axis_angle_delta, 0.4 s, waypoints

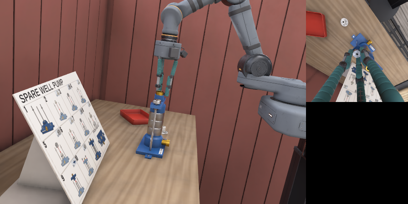R 550 -10 215, 0 0 -100, -100 4 0, 28. Base. Camera 461 1018 410, 11 -97 -23, -98 -14 13

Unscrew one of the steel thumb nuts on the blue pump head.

position: 0.0 0.0 0.2; rotation: 0.00 0.00 1.00 47.1; gripper: 2.3
